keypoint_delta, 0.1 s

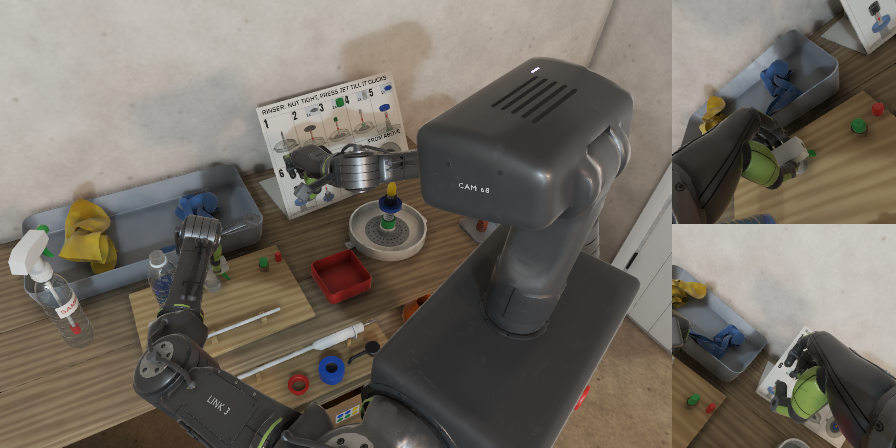R -73 647 808, -25 91 32, -56 -41 72, 13, tips 17 28 106, 18 67 108, 6 44 74, -10 40 66, -21 39 60. L -264 814 732, 4 100 2, 46 0 -89, 23, tips 16 -26 124, 21 -64 125, 4 -64 125, -13 -64 121, -27 -61 109. Base. Camera 1694, 1 68 73, 100 -1 0

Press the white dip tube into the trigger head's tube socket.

R500500500498498503502502497t500500500i500500499m500500500r500500499l500500500 L501497500492501513507501485t503468487i499518493m500509496r500504499l500500500 B500500500
